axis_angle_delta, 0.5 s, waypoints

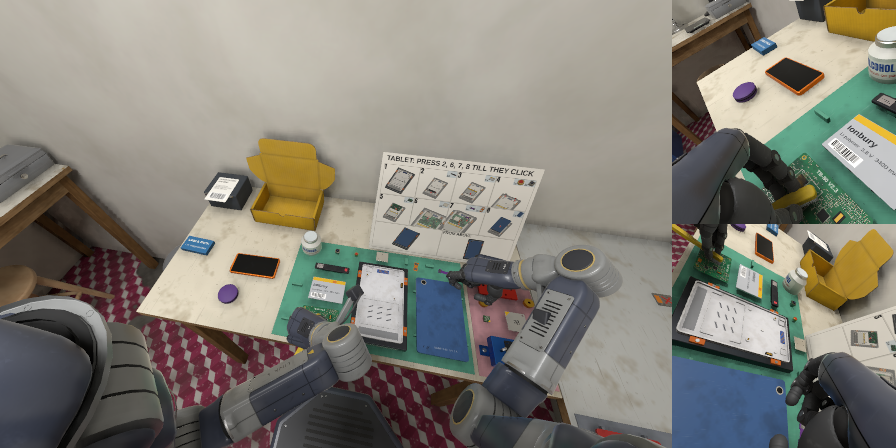R 419 -249 109, 0 0 -100, 42 91 0, 17, tips 17 24 107, 17 69 108, 6 43 74, -10 40 66, -21 39 60. L 308 108 30, 25 -6 -97, -25 -97 0, 8, tips 15 -34 124, 24 -56 126, 6 -57 125, -10 -43 56, -22 -42 51. Base. Camera 107 13 696, 62 11 -78, 18 -98 0

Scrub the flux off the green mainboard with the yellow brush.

right position: 0.0 -0.1 0.0; gripper: 1.7; thumb: 0.0 0.0 0.0; index: 0.0 -0.1 0.0; middle: 0.0 0.0 0.0; ring: 0.0 0.0 0.0; little: 0.0 0.0 0.0
left position: 0.8 1.7 -0.1; rotation: 0.05 0.98 -0.19 0.3; gripper: 0.0; thumb: 0.2 -2.1 -0.7; index: -0.3 1.1 -0.4; middle: 0.0 0.8 -0.4; ring: 0.0 0.0 0.0; little: 0.1 0.1 0.1
base: 0.0 0.0 0.0
